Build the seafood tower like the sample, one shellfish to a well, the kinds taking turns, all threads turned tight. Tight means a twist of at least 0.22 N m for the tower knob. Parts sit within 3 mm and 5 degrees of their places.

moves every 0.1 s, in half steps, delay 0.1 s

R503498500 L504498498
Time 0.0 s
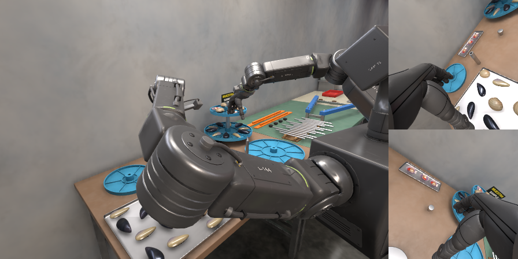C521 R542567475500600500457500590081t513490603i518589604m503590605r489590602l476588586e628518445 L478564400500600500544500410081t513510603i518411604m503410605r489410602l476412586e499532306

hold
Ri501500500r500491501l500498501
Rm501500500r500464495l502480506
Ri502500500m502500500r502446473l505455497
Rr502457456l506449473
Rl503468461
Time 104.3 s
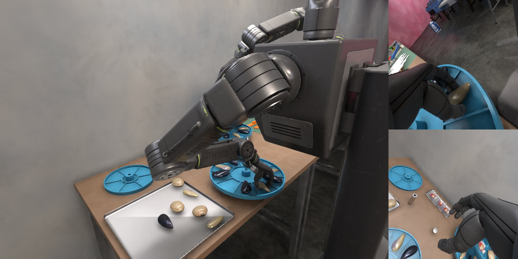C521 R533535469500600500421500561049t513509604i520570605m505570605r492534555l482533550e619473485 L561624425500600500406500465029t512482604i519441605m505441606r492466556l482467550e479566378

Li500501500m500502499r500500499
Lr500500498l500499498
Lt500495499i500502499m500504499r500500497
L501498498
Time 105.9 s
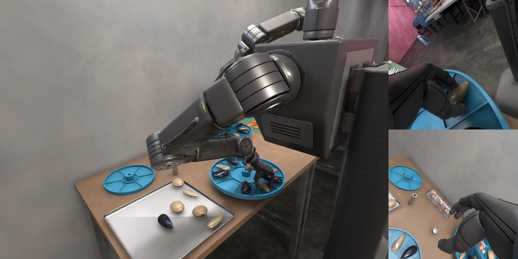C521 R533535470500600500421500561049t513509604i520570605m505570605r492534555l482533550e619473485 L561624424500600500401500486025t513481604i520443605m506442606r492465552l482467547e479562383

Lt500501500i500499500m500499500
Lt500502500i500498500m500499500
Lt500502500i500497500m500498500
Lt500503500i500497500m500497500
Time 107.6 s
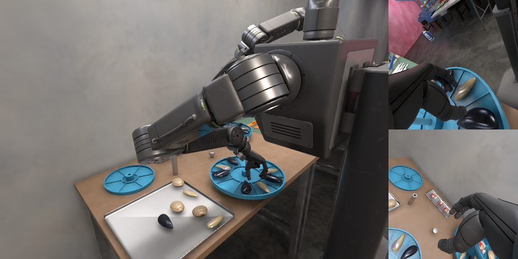C521 R533535470500600500421500561049t513509604i520570605m505570605r492534555l482533550e619473485 L551612425500600500403500476037t512485604i520436605m505436605r492466555l482467550e470555378

L364508515500460500500
L362518514500460500500
L364526515502460501500
L364532515502460501500
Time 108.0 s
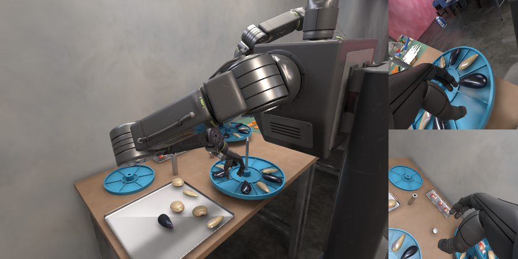C521 R532535469500600500421500561049t513509604i520570605m505570605r492534555l482533550e619473485 L531612428500600500410500456037t512485604i520436605m506436605r492466555l482467550e462549365

L364536515502460501500
L366538515500460500500
L373536513500462503500
L386536510500466503500
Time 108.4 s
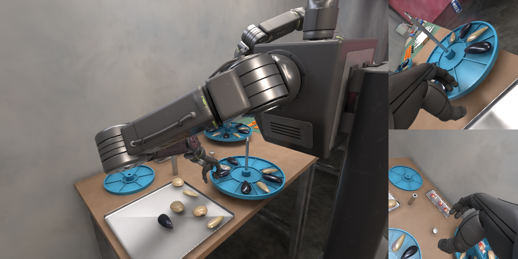C521 R532535469500600500421500561049t513509604i520570605m505570605r492534555l482533550e619473485 L509617430501600500422501438037t512485604i520436605m506436605r492466555l482467550e460547355

L404530510500472503500
L427526507500478500500
L452516505
hold
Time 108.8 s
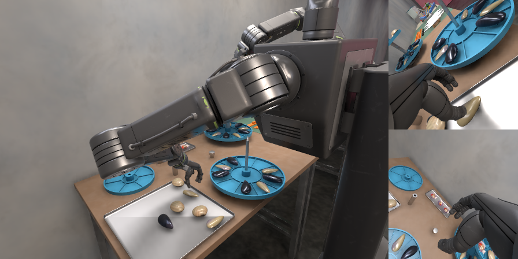C521 R532535469500600500421500561049t513509604i520570605m505570605r492534555l482533550e619473485 L493623432500600500433500426037t512485604i520436605m506436605r492466555l482467550e460547351

hold
hold
hold
hold
hold
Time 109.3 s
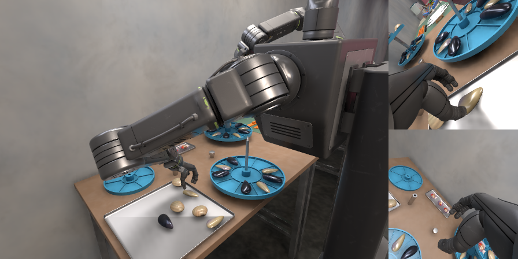C521 R532535469500600500421500561049t513509604i520570605m505570605r492534555l482533550e619473485 L490624432500600500435500424037t512485604i520436605m506436605r492466555l482467550e460547351

L504498498
L506498499
hold
hold
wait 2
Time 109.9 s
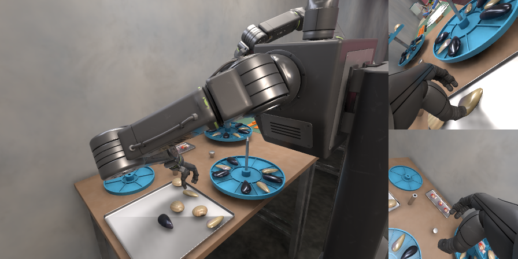C521 R532535469500600500421500561049t513509604i520570605m505570605r492534555l482533550e619473485 L490624432500600500435500424037t512485604i520436605m506436605r492466555l482467550e460547351

L501516498t500502500i500498500m500498500
L501532498e505510512
L501546498
L501548498
L500542497500498503500
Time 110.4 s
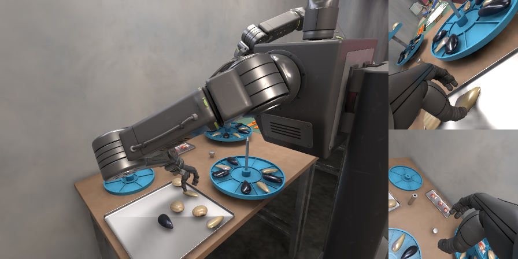C521 R532535469500600500421500561049t513509604i520570605m505570605r492534555l482533550e619473485 L490627432500600500435500424040t512487604i520434605m506434605r492466555l482467550e460549352

L501534498t500497500i500503500m500503500
L501522498t500495500i500505500m500505500
L501512498t500495500m500505500
Lt500495500i500505500m500505500
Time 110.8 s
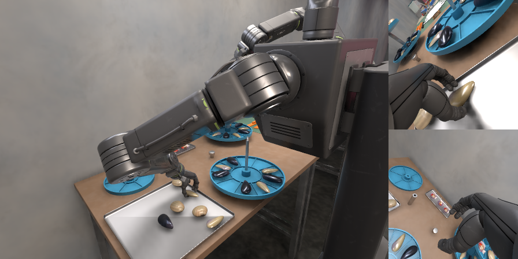C521 R532535469500600500421500561049t513509604i520570605m505570605r492534555l482533550e619473485 L490634432500600500436500424036t512485604i520436605m506436605r492466555l482467550e462552354

L501504498t500501500i500504500m500501500
L501502498t500499500i500499500m500502499
Lt501496499i500499500m500502499r500500499l500500499
Li500499500r500500498l501500498
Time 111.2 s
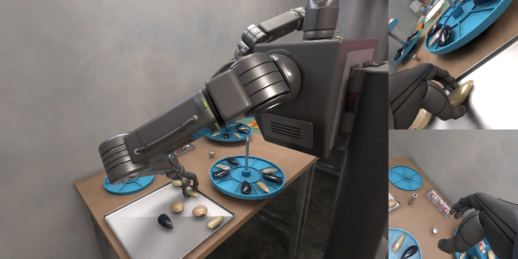C521 R533535469500600500421500561049t513509604i520570605m505570605r492534555l482533550e619473485 L490634432499600500436500423032t512484605i520440605m506438605r492466555l482467550e462552354

Lt500495499i500501500
L501498498t500497500m499502500r500500498l501499498
L501490498500502500500
L504478498500504500500r500499498
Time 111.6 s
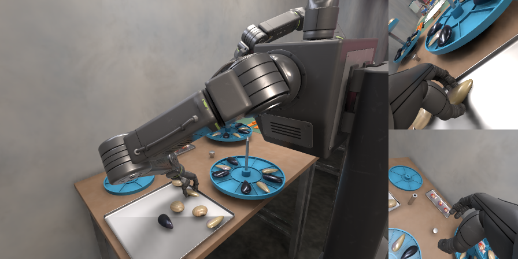C521 R532535469500600500421500561049t513509604i520570605m505570605r492534555l482533550e619473485 L490634432499600500436500423030t513481604i520439605m506438605r492466553l483467548e462552354

L507462498500510500500i500502500m500503500l500500499
L517452498500528500500t500497500
L525446497500548500500
L542444499500568500500t499495499m500503499
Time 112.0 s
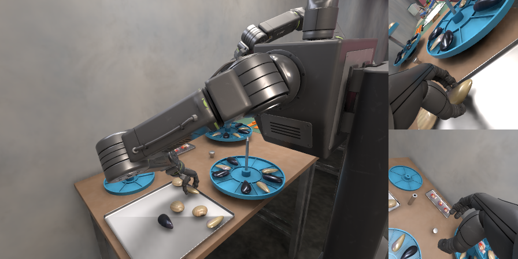C521 R532535469500600500421500561049t513509604i520570605m505570605r492534555l482533550e619473485 L491630432499600500432500427030t513482605i520440605m505439605r492466552l482467547e461550353

L557444500500584500500
L570448500498594499500e504488571
L580454501498598499500
L585460500497600500500
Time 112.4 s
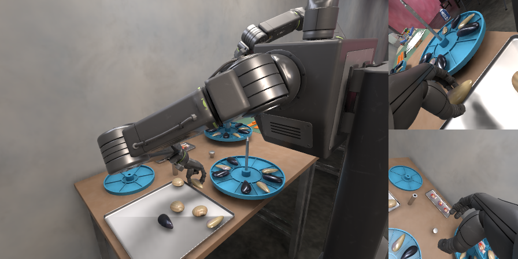C521 R532535469500600500421500561049t513509604i520570605m505570605r492534555l482533550e619473485 L498622432499600501409500459029t512481604i520441605m505439605r492466552l482467547e461548359

L588466500499600502500
L588470500500600500500e532494606
L591476499498600499500e538478618
L591484499498600499500e546460630
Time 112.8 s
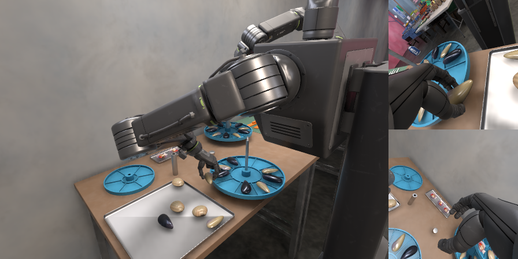C521 R532535469500600500421500561049t513509604i520570605m505570605r492534555l482533550e619473485 L511616433499600501401499511029t512481604i520441605m505439605r492466552l482467547e464547373

L591494499497598500500t501495499i500502499e558452635
L580512501499594502500e571458631
L568528499499586502500e578474613
L545536498500570500500e569492583
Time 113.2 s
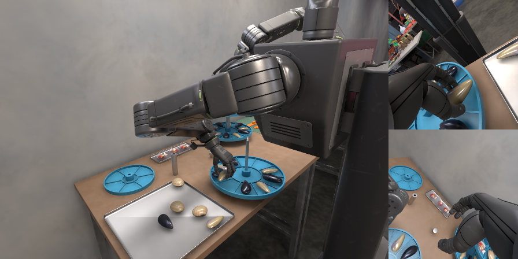C521 R533535469500600500421500561049t513509604i520570605m505570605r492534555l482533550e619473485 L525615433500600500420500560029t512481604i520441605m505439605r492466552l482467547e471541393

L528536497500552500500e555500556
L513526497e536502532
hold
hold
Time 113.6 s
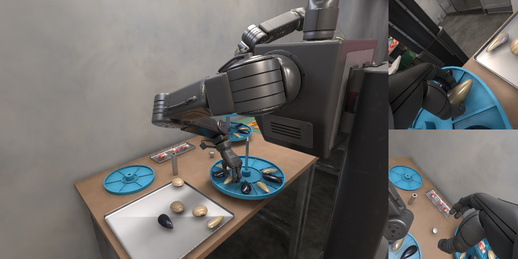C521 R533535470500600500421500561049t513509604i520570605m505570605r492534555l482533550e619473485 L531620433500600500444500583028t512481604i520441605m505440605r492466552l482467547e481540404

hold
L500500497
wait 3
L498498496
hold
